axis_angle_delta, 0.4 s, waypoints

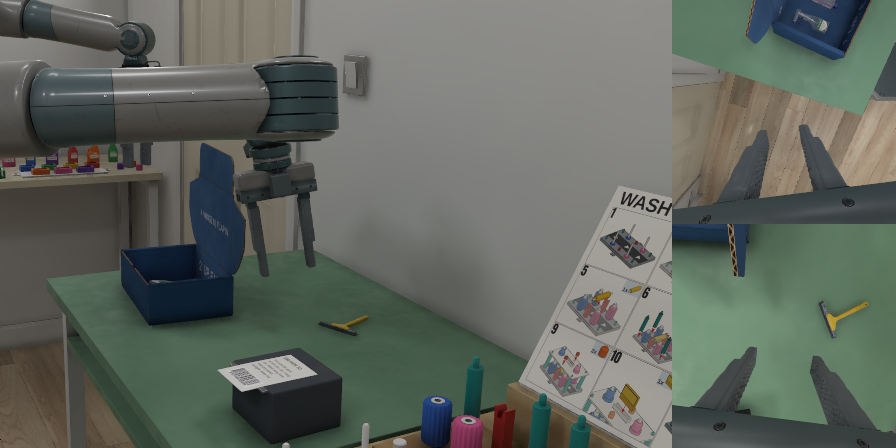R 558 -360 901, 8 -16 -98, 85 -50 15, 70. L 656 192 992, 0 0 -100, -99 -13 0, 40. Base. Camera -405 -1275 1298, 74 63 -24, 65 -76 4

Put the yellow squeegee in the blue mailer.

right position: 9.0 -3.0 -0.8; rotation: 0.19 -0.01 -0.98 29.0; gripper: 7.3
left position: 0.0 0.0 0.0
base: 0.0 0.0 0.0
